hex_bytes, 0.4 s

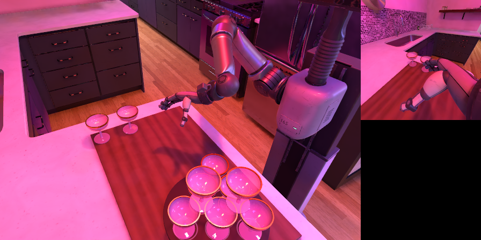R -30 486 617, -59 68 -44, -59 1 81, 81, tips 13 -19 99, 18 98 99, 3 98 101, -11 98 98. Base. Camera 1623, 0 63 77, 100 0 0

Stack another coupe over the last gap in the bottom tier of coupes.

794CD58F57337B68AB000800800800800800800800800800800800800800800800
